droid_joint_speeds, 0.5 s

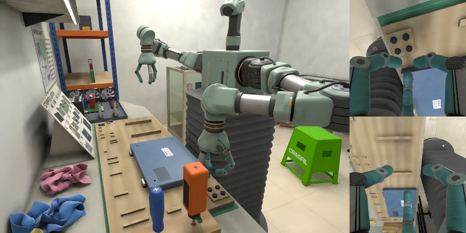R joints 114 63 -86 126 -112 129 51, 351 -291 278, 0 0 -100, -86 52 0, 60, tips 0 -38 146, 33 19 147, -33 19 147. L joints 78 76 -85 132 -130 106 38, 338 349 83, 0 0 -100, 97 26 0, 24, tips 0 20 133, 17 -10 133, -17 -10 132. Torso joints 336. Base. Camera 659 809 467, -37 -87 -33, -92 39 0

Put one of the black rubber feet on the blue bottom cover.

[0.00, 0.00, 0.00, 0.00, 0.00, 0.00, 0.00, 0.58, 0.000, 0.000, 0.000, 0.000, 0.000, 0.000, 0.000, 0.000, 0.000, -0.25, -0.04, -0.08, -0.10, -0.13, -0.28, 0.10, 0.83, 0.000, 0.000, 0.000, 0.000, 0.000, 0.000, 0.000, 0.000, 0.000, 0.000, 0.000, 0.000, 0.000]
